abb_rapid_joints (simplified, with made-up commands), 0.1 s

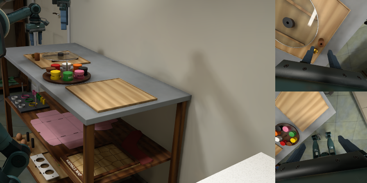R joints 135 19 -103 84 -48 98 -117, 413 -55 1168, 0 0 -100, 0 -100 0, 110. L joints -55 62 80 97 75 -112 -68, 196 639 939, 0 1 -100, -70 -71 0, 45. Torso joints 339. Base. Camera 493 -1349 1368, 17 92 -35, 99 -16 6
T_ROB_R: MoveAbsJ [135.1,18.9,-103.2,83.8,-48.3,97.7,-117.2], v10, fine, tool0;
T_ROB_R: g_MoveTo 110.0;
T_ROB_L: MoveAbsJ [-55.1,61.8,79.8,96.9,75.3,-112.4,-67.6], v10, fine, tool0;
T_ROB_L: g_MoveTo 45.3;
Set_torso [338.7];
Set_base [0.0,0.0,0.0];

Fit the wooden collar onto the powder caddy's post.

T_ROB_L: MoveAbsJ [-55.0,61.6,78.9,97.0,75.1,-111.6,-67.5], v40, fine, tool0;
